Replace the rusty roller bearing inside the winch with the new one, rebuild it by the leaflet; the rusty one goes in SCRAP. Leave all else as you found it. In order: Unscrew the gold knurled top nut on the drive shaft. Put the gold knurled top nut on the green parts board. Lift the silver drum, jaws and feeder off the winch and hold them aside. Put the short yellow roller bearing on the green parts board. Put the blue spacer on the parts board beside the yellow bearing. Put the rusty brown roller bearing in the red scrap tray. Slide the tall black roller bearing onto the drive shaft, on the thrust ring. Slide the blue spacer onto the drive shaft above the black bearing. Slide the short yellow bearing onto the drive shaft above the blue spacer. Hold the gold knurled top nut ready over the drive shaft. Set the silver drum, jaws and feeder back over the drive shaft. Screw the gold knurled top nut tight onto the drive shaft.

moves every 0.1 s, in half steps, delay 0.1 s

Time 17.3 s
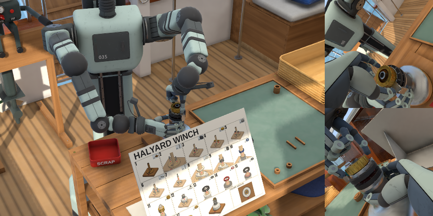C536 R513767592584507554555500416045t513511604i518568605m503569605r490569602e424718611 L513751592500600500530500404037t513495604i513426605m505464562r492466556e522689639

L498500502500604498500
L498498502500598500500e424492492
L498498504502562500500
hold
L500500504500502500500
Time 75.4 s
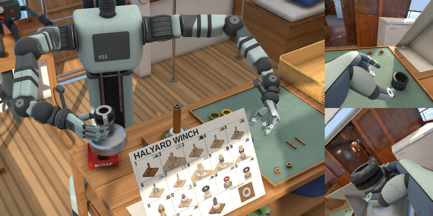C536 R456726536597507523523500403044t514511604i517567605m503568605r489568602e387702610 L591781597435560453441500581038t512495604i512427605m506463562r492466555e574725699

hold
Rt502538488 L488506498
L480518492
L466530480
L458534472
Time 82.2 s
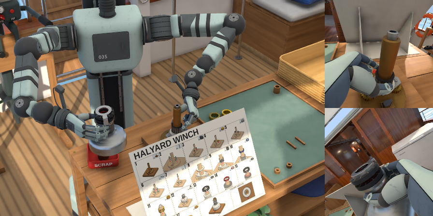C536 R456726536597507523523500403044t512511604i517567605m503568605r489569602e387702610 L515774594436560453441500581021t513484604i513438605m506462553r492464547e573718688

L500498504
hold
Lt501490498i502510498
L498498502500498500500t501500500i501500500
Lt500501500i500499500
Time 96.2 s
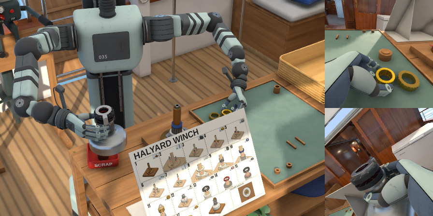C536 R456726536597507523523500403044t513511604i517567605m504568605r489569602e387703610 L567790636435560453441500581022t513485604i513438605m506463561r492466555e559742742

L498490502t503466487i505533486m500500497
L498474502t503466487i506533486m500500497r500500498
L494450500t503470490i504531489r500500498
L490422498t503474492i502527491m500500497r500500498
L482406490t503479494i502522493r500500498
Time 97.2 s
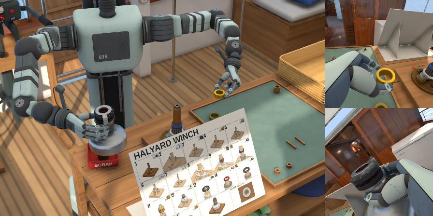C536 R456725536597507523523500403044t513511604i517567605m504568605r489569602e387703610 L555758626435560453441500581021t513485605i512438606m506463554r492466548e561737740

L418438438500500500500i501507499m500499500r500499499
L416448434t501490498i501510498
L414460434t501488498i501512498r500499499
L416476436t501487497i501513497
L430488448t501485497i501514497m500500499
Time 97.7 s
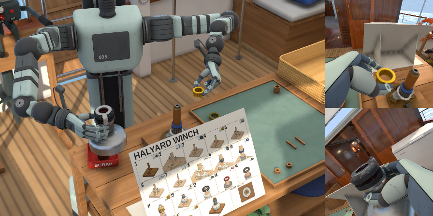C536 R456726536597507523523500403044t513511604i517567605m504568605r489569602e387702610 L533745607435560453441500581022t513484605i512438606m506462553r492464547e572729717

L452494466i502514497
L474496484
L488498496t501486497
hold
hold
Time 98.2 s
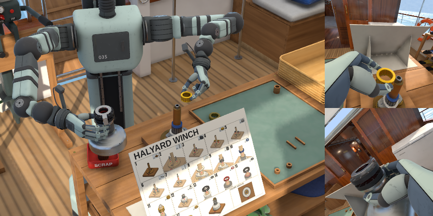C536 R456725536597507523523500403044t513511604i517567605m504568605r489569602e387702610 L524744600435560453441500581022t513484604i512438606m506462552r492464547e574724702

hold
L488498494
Rt502538488 L476498484
L464498476
L460500474
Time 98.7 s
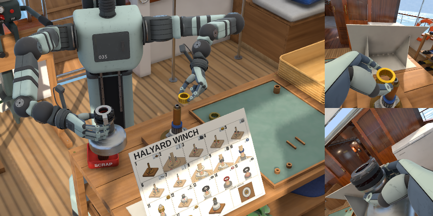C536 R456725536597507523523500403044t512511604i517567605m504568605r489569602e387702610 L521744597435560453441500581021t513484604i512438606m506462552r492464547e574723699

L470510482
L486522494
L496528502
L500532504
Rt505538488m500487497 L500540504
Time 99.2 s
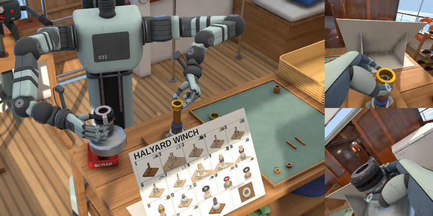C536 R456725536597507523523500403044t511511604i517567605m504568605r489569602e387702610 L515750594435560453441500581021t513484604i512438606m506462552r492464547e574721691

L498550502
L498554502
L500552502
L500538504
L498526504
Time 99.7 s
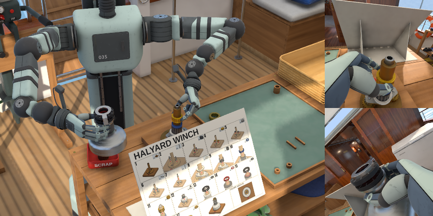C536 R456726536597507523523500403044t511511604i517567605m503568605r489569602e387702610 L516764594435560453441500581022t513484604i512439606m506462552r492464547e574726693

L498512502
hold
hold
Rt506538488
Lt501492499i501507499
L498498502500498500500t499500500i499500500
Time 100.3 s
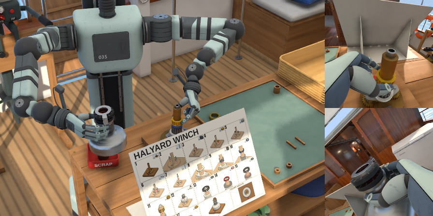C536 R456725536597507523523500403044t512511604i517567605m503568605r489569602e387702610 L516766594435560453441500581022t513484604i513439606m506462552r492464547e574727693

Lt500501500i500499500
hold
Lt500501500i500499500
Li500499500
R504496510 L506498508t500505500i500495500
R516496522500496500500 L518498518t500509500i500492500m500501504r500501504
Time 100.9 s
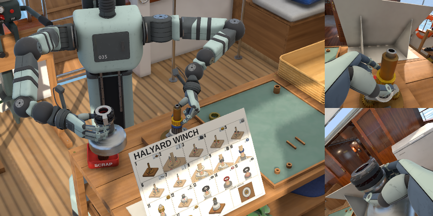C536 R456726536597507523523500403044t513511604i517567605m503568605r489569602e387702610 L516766594436560453441500580025t513487605i512437606m506462552r492464547e574727692

R538494542498492502500 L538496536500506496500i500491500m500501505r500502505
R560492564498490502500 L558494554502514490500t500505500m500500506r500502506
R578490582498486502500 L568492564506526480500t500501500m500500505r500501505
R586492588498484502500 L564490564510540468500m499500505
R588496588498484502500 L554492560512550460500r500500502
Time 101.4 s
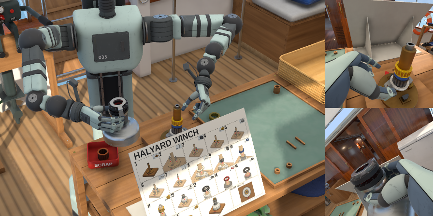C536 R469725549595508530530499405044t513511604i517567605m503568605r489569602e393694613 L528766604436566461450503586038t513495605i512427606m506463559r492466553e574728710

R586496586500484502500 L546494554512552456500
R584496586500484504500 L544500552510552456500r500500501
R586494588498484504500 L540508552506552456500
R586492590498484502500 L536516550502552454500
R586492590498484502500 L534524546498552454500
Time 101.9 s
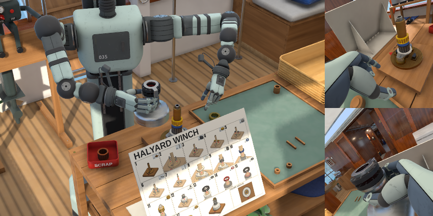C536 R493725572589511544544499410044t513511604i517567605m503568605r489569602e406686618 L542766620457590494497505600037t513495605i512427606m505463562r492466555e573729715

R576504580498486502500e558496520 L530530542496550456500
R560520564500488502500e552508510 L526536538494548458500
R538542542500492500500 L520534528494540466500
R516562520 L510524518494528476500
R502572506 L504512510496516486500
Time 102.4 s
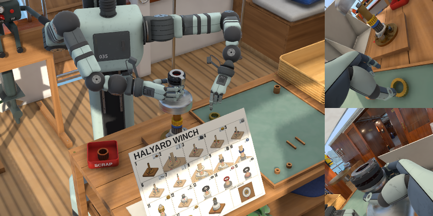C536 R513729591583513554555499416044t513511604i517567605m503568605r489568602e420686622 L552775631494600501542502591037t513495605i512427606m505463562r492466555e572729717

R496574502t503538488
R496564502
R498548504 L498498504500500500500
R498528504
R496510504
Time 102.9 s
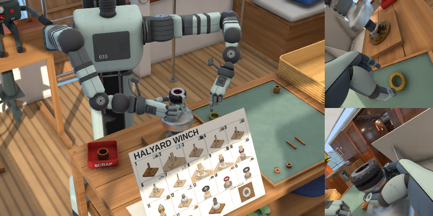C536 R513748592583513554555499416044t512511604i517567605m503568605r489569602e423699616 L553777632500600500548500588037t513495605i512427606m505463562r492466555e572729718

R496498502
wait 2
R496496502
hold
R494496500
hold
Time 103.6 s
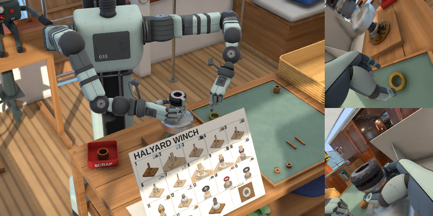C536 R513750592583513554555499416044t512511604i517567605m503568605r489569602e423700615 L553777632500600500548500588037t513495605i512427606m505463562r492466555e572729718

hold
hold
L498500502
L498510502
L498522502
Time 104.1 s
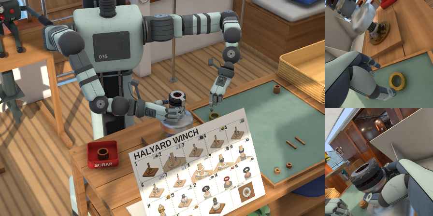C536 R513750592583513554555499416044t512511604i517567605m503568605r489569602e423700615 L553778632500600500548500587037t513495605i512427606m505463562r492466555e572729718

L500540502
L500550500
L498544502
L498530502
L498514502
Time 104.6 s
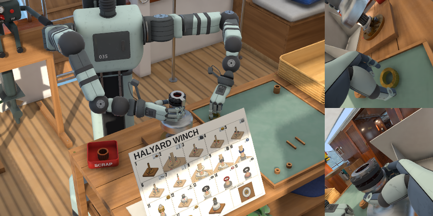C536 R513750592583513554555499416044t512511604i517567605m503568605r489569602e423700615 L553788632500600500548500587037t513495605i512427606m505463562r492466555e572730718

hold
hold
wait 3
L496496500
hold
hold
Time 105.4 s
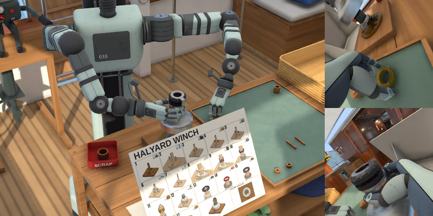C536 R513750592583513554555499416044t512511604i517567605m503568605r489569602e423700615 L553790632500600500548500587037t513495605i512427606m505463562r492466555e572730718

hold
Lt500497500i500502500
L498500504t500494500i500505500
Lt500491500i500509500
Lt500490500i500510500
Lt500492499i501508499r500500499
Lt501479495i502520495m501500498r500500498
Lt503467489i504532489m501500497
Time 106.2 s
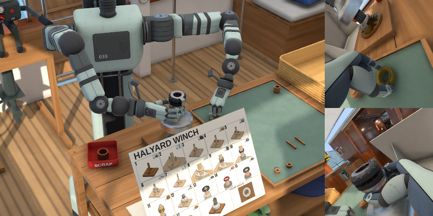C536 R513750592583513554555499416044t512511604i517567605m503568605r489569602e423700615 L553790632500600500548500587026t513487605i512434606m505463562r492466555e572730718

Lt503464487i504534487r500500497
Lt503462486i506537486m500500497
L498494502t503464487i506536486m500500497r500500498
L498482502t504466488i502534487r500500498
L496464502t505469490i502530490m500500497r500500498
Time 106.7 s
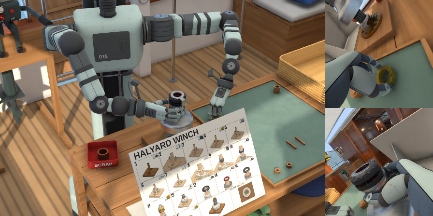C536 R513750592583513554555499416044t512511604i517567605m503568605r489569602e423700615 L553790632500600500548500587023t511485604i515436605m506463558r492466552e572730718

L496432502t504473492i502526492r500500498
L496406500t503477494i501522494m500500498r500500498
L492388494502500500500t504478495m500500498r500499498
L488388492t504479495i501521495
L490422492t503481496i502519496m500499498r500499499
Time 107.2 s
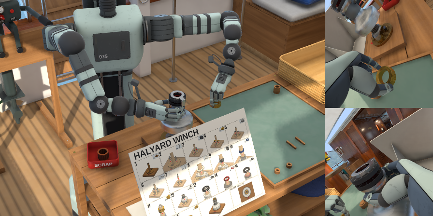C536 R513750592583513554555499416044t512511604i517567605m503568605r489569602e423700615 L553771631500600500548500588024t513485605i513436605m506463554r492466549e573728716

L492462496502500498500t501482496i502517497r500499499
L494480498t500480496i502518496
L494482498t500477495i503522495r500499499
L494482498t500475493i503525493
L494482498502500500500t500474493i503526493
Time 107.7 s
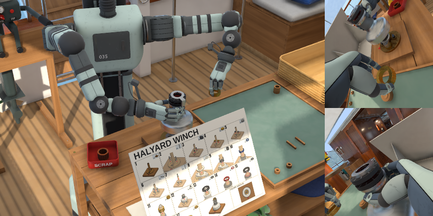C536 R513750592583513554555499416044t512511604i517567605m503568605r489569602e423700615 L552759629500600501548499588024t515485605i513435605m506462552r492465547e574725710

L494482498
L494482498t501474493
L494482498
L494482500t501476494i504524494
L494482500t501477494i504522494
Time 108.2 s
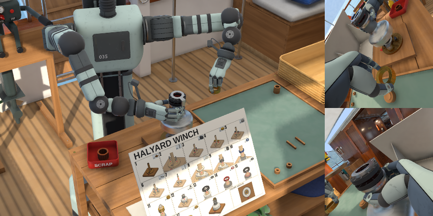C536 R513750592583513554555499416044t512511604i517567605m503568605r489569602e423700615 L551755628500600502548498588024t514485605i512436605m506462552r492464547e574723707

L494482498t500478495i503522495
L492484496
L494484498500502500500t501476494i502524494
L492472494502500500500e498482482
L482438480504500500500e494440468
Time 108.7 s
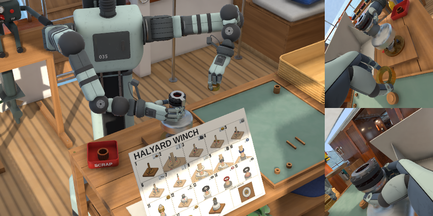C536 R513750592583513554555499416044t512511604i517567605m503568605r489569602e423700615 L550751627500600502549498587024t513485605i513436605m506462552r492464547e574722704

L468408464506500498500t501477494i502522494e482398452
L456394446508500498500e466370440
L446408434508498498500e452376438
L438438422508500500500t502478495i503521495e444396430
L434460414506500500500
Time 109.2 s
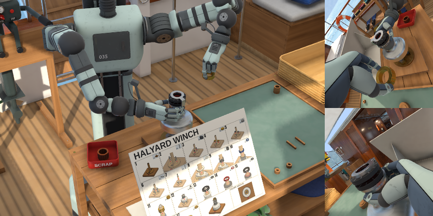C536 R513750592583513554555499416044t512511604i517567605m503568605r489569602e423700615 L541730615500600509548492587024t513485605i512436605m506462552r492464547e568697691

L432482408506500498500
L428494408506500498500
L430500412504500500500
L436502422504500500500t501477494i502522494
L454500446
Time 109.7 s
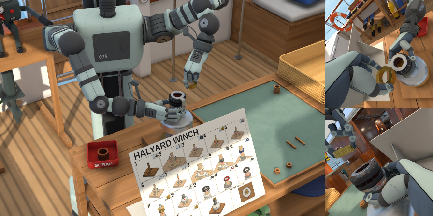C536 R513750592583513554555499416044t512511604i517567605m503568605r489569602e423700615 L523726590501599516549486586024t513485605i513436605m506462552r492464547e550681668

Rt502538488r501494500 L472498470500500500500
L488498490
hold
hold
hold
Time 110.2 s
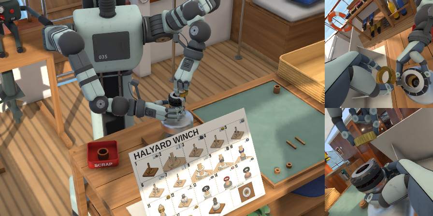C536 R513750592583513554555499416044t510511604i517567605m503568605r489570602e423700615 L516726581501599517549485586024t513485605i512436605m506462552r492464547e542680660

Rt506538488i500479495r501493499
hold
hold
L496498506
hold
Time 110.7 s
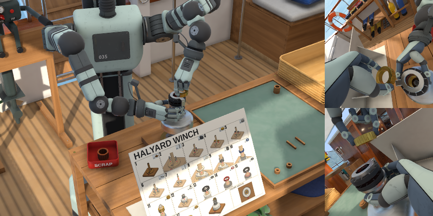C536 R513750592583513554555499416044t511511604i517567605m503568605r490569602e423700615 L516726581501599517549485586024t513485605i512436605m506462552r492464547e542680660

hold
hold
R496496504 L496500504
R498500508500500502500 L496502504t500478494
R498502508 L496504506
R498506506 L496506508
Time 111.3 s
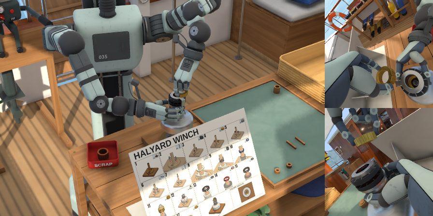C536 R513750592583514554555500416044t511511604i517567605m503568605r490569602e423700616 L516727582501599517549485586024t513485605i512436605m506462552r492464547e543680660

R498508504 L496508508
R498508502 L496508506
R496506502500500500500t506538488 L496506506
R496504502 L496504506
L496502506
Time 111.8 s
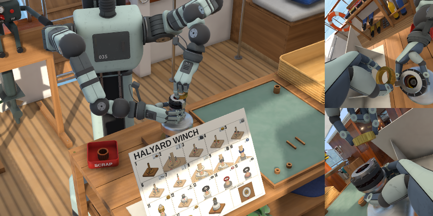C536 R513753592583514554555500416044t512511604i517567605m503568605r490569602e423702615 L516730583501599517549485586024t512485604i512436605m506462552r492464547e545682661

R496498504
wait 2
R498496502
R498498502 L498498504500496500500
R496502500 L498502506498488498500
R496506500 L498504508496482498500
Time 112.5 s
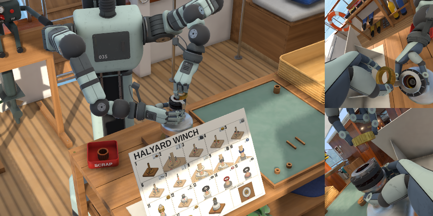C536 R513754592583514554555500416044t513511604i517567605m503568605r490569602e424702615 L516730583501599517548485587024t512485604i512436605m506462552r492464547e545682661

R496506502 L498506510496480498500
R498506504 L500506510496478498500
R498506502 L500506508496478498500
R496506502 L500506508496478498500
R496506502 L498508508496478498500
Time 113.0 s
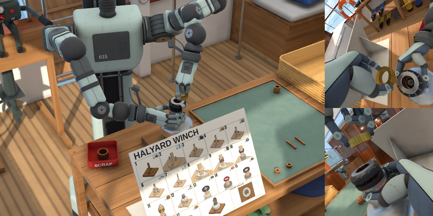C536 R513757592583514554555500416044t513511604i517567605m503568605r490569602e424705614 L517732585500599514530487594024t512485604i512436605m506462552r492464547e549683664

R496506502 L498508510496478500500
R498506504 L500506510496478498500e506508498
R498506504 L500506510496478498500
R496506502 L498508508496478498500
R496506502 L500506508498478498500
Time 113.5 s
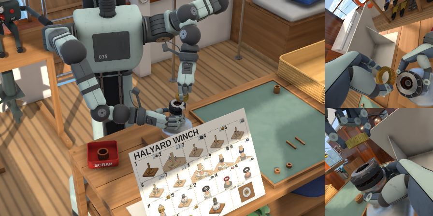C536 R513760592583514554555500416044t513511604i517567605m503568605r490569602e424707613 L517735586498600510509491599024t512485604i512436605m506462552r492464547e551684666

R496506502 L498506510498478498500
R498506502 L498506510496478498500
R498506504 L500506510496478498500
R496506504 L500506508496478498500e488486502
R496506502 L500506508496478498500e484484502
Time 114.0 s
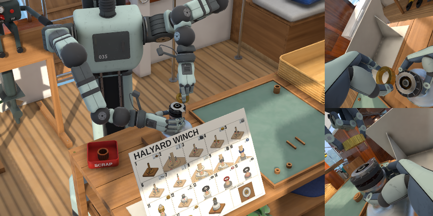C536 R513763592583514554555500416044t513511604i517567605m503568605r490569602e424710613 L518737588498600506488493599024t512485604i512436605m506462552r492464547e550683666

R496506502 L498506510496478498500e484484498
R496506502 L498506510496478498500e482482498
R498506502 L500506508496478498500e480482496
R498508502 L500506508496478498500
R496506502 L500506508496478498500
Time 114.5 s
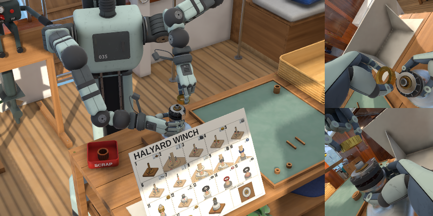C536 R513765592583514554555500416044t513511604i517567605m503568605r490569602e425712612 L518740589499600502468497595024t512485604i512436605m506462552r492464547e546678667

R496504502 L498506508496482498500
L498502506498488498500e484492494
L498500504
hold
hold
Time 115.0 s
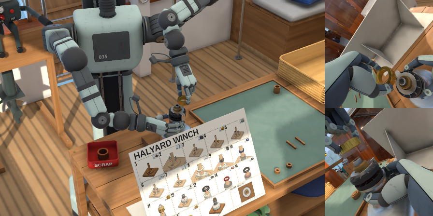C536 R513767592583514554555500416044t513511604i518567605m503568605r490569602e425714612 L519741590500600500455500589024t512485604i512436605m506462552r492464547e543676666

hold
L494498502
Rr499494499 L484504508
L472512512e482490494
L470524512e476486492
L476530510
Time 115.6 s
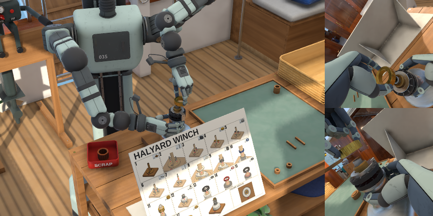C536 R513767592583514554555500416044t513511604i518567605m503568605r489569602e425714612 L515744592500600500455500589024t512485604i512436605m506462552r492464547e541675666

L486528508
L494522504
L498510502
hold
Lt501477494i504523494
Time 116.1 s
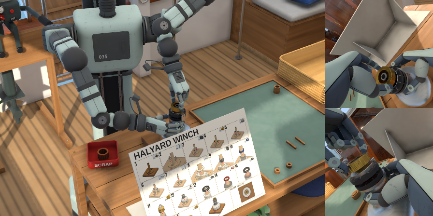C536 R513767592583514554555500416044t513511604i518567605m503568605r489569602e425714612 L513750593500600500455500589024t512485604i512436605m506462552r492464547e539675664

hold
R496496502500500500500
L496498502
hold
hold
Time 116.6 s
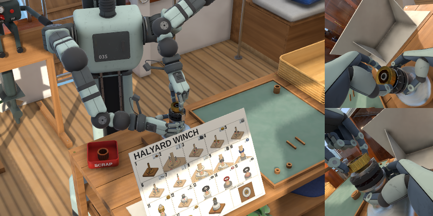C536 R513767592583514554555499416044t513511604i518567605m503568605r489569602e425714612 L513750593500600500455500589024t511485604i514436605m506462552r492464547e539675664

R496496502500500500500
Lt503477494
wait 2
Rt504537489i499480496m501488497 L496498502500504500500
R496498502t501518497i499490499m501494499r500497500 L496498502500522500500t504474493i502525493
Rt501500500i501500500m499500500r500501500 L496500502500546500500i502526493
Rt500499500i501500500m500501500 L496500502500574500500
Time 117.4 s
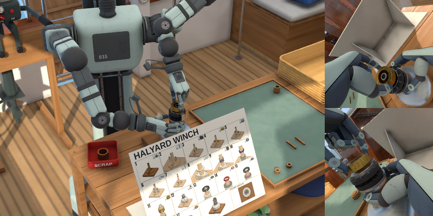C536 R513767592583514554555499416044t513511604i517567605m504568605r489569602e425713612 L513750593500600500461500592024t512485604i513436605m506462552r492464547e541676665

Ri500501500r500501500 L494500502500594500500i503525493
Rt501500500m500501500r500501500 L494500502500604500500
Rt501500500i500502500m500501500r500502500 L494500502500606500500t503476494i503523494
Rt501496500i500505500m500505500r500505500 L494500502500608500500e524538494
Rt500492500i500508500m500508500r500508500 L494500502500608500500
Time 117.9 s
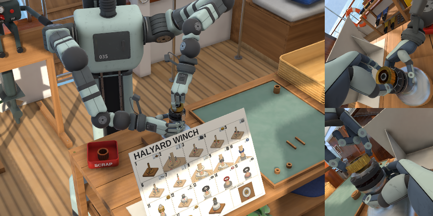C536 R513767592583514554555499416049t513508604i518569605m503570605r489571602e424713612 L513750593500600500543500590024t512485604i512436605m506462552r492464547e558687674

Rt500490500i500510500m500511500r500510500 L496500502498606500500t503477494i503521495
R494498500t500491500i500511500m500511500r500509500 L496500502498606498500t503478495
R484500494t500492500i500510500m500511500r500511500 L496500502500606498500i503520496
R468502482502500500500m500507500r500506500 L496500502500604498500t501479495
R442500466i500502500m500503500 L496500504500606498500
